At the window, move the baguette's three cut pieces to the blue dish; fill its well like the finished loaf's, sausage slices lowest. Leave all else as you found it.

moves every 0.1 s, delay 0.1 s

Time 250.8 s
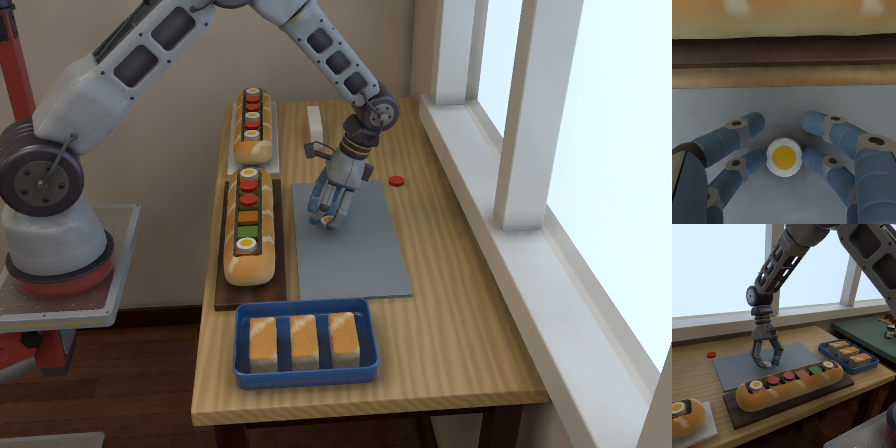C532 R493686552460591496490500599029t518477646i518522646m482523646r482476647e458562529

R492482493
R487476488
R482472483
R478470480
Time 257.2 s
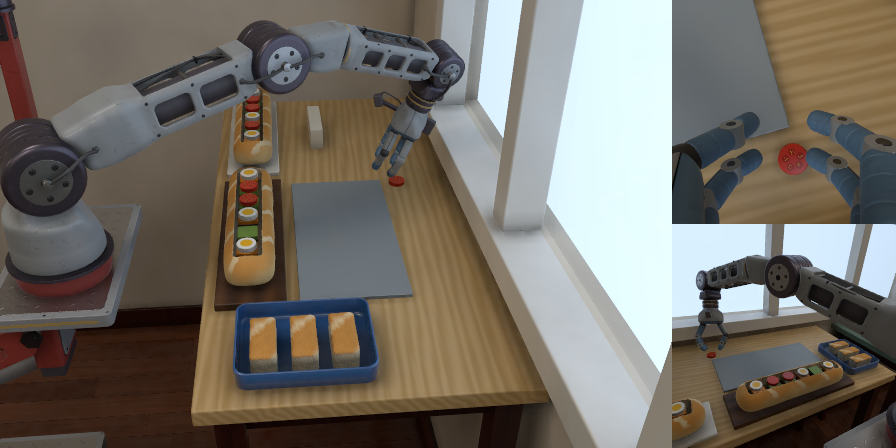C532 R529681598460591506516500599039t518472646i518528646m482527646r482472646e473604548

R504504503500501500500
hold
hold
hold
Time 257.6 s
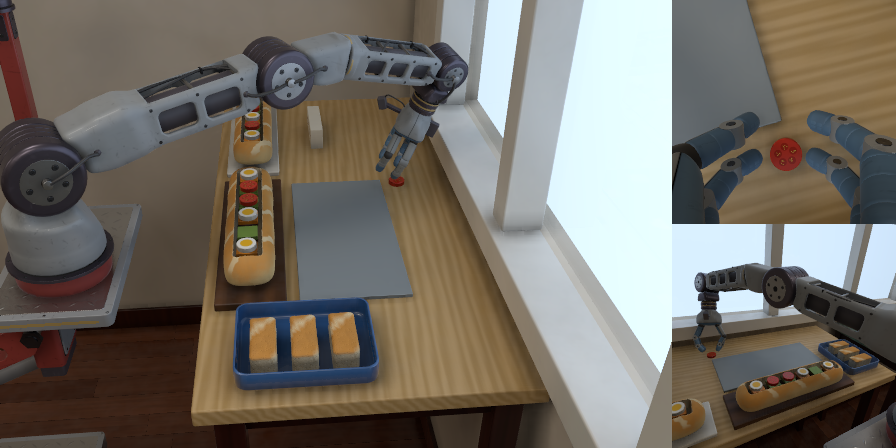C532 R530682599460591507517500599039t518472646i518528646m482527646r482472646e474612549

R500508500t500497500i500503500m500503500r500498500
R500515501
R500516501r500498500
R500511501
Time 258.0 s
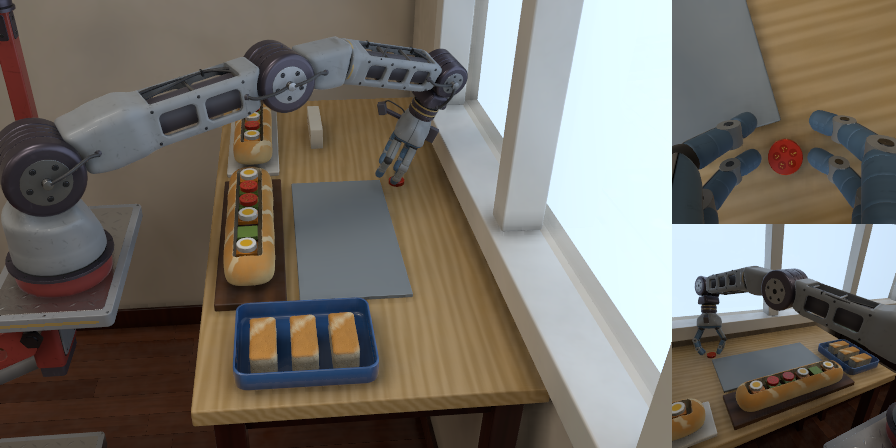C532 R530687600460591507517500599044t518470646i518530646m482530646r482471646e474613550

R500506500
hold
R500500500
hold
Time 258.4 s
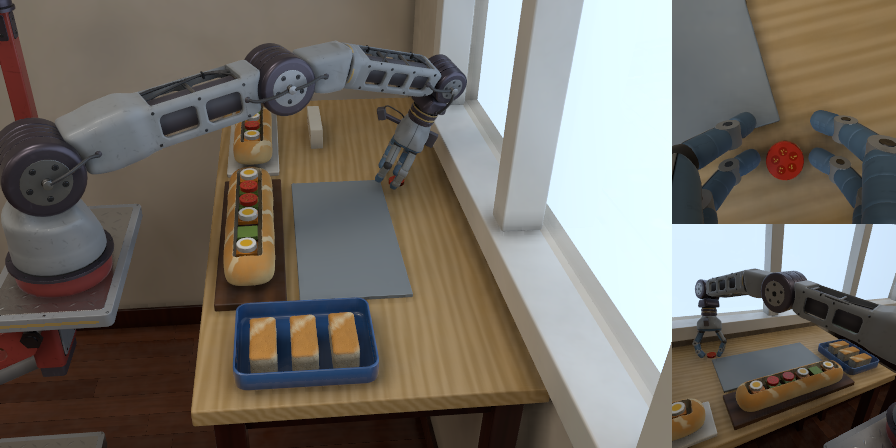C532 R530689600460591507517500599045t518469646i518530646m482530646r482470646e474615550

Rt500501500i500499500m500499500r500501500
Rt500505500i500495500m500495500r500505500
Rt500508500i500492500m500492500r500508500
Rt500511500i500489500m500489500r500511500
Rt500502500i500497500m500497500r500503500
Rt500500499i500498499m500498499r500502499
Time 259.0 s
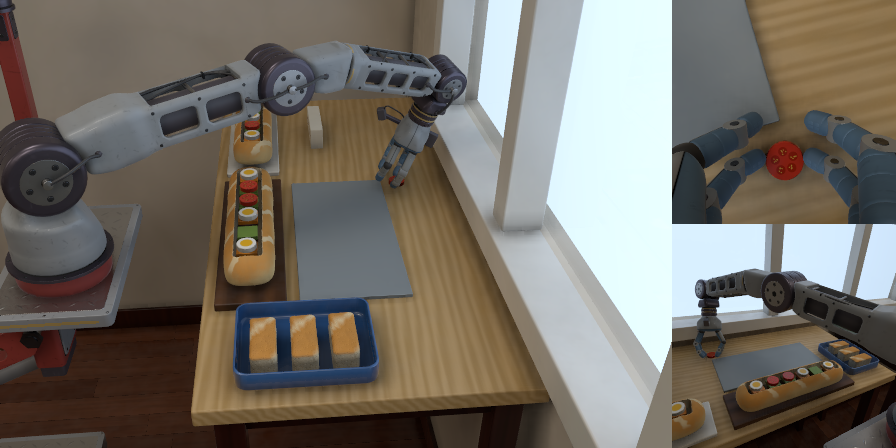C532 R530689600460591507517500599031t518477646i518524646m482524646r482476646e474615550

hold
hold
hold
hold
R500497500
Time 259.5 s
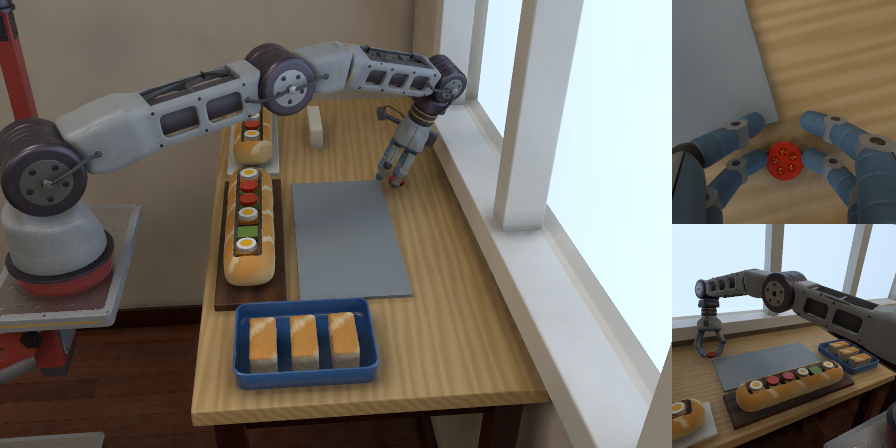C532 R530689600460591507517500599029t518477646i518522646m482523646r482477646e474615550

R499493499
R496489494500499500500
R492486488
R487484480500498500500
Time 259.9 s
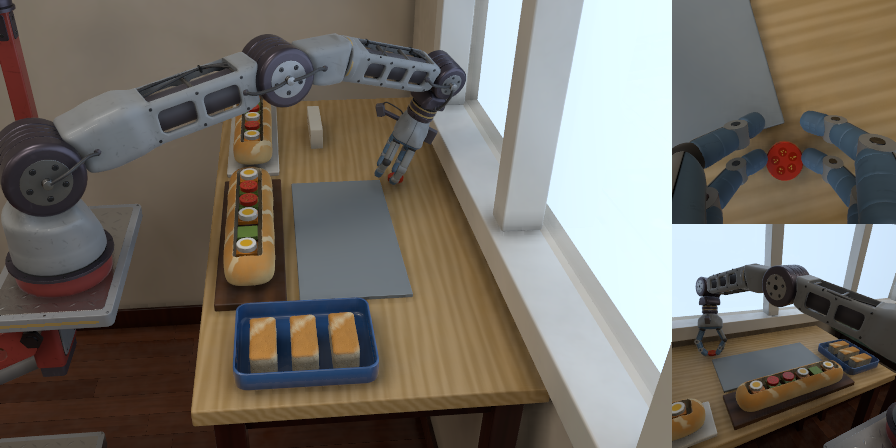C532 R529685598460591506516500599029t518477646i518522646m482523646r482477646e474611549

R481483472500497500500
R477483466500497500500
R474484463500496500500
R473485462500496500500
